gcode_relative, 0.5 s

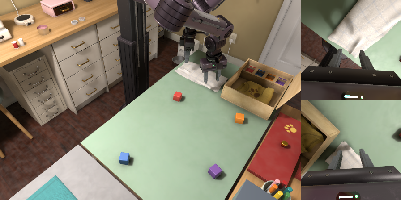R 425 -40 80, 9 9 -99, -68 -72 -13, 46. L 230 45 80, 0 -3 -100, 58 -81 2, 46. Base. Camera 688 -844 759, -44 54 -72, 79 62 -1

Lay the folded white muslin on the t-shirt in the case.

T1 G91 G1 X-15.0 Y-0.9 Z3.3 A1.6 B2.2 C-13.0 S46.4
T2 G91 G1 X13.9 Y29.8 Z3.1 A-1.5 B0.3 C13.2 S46.2
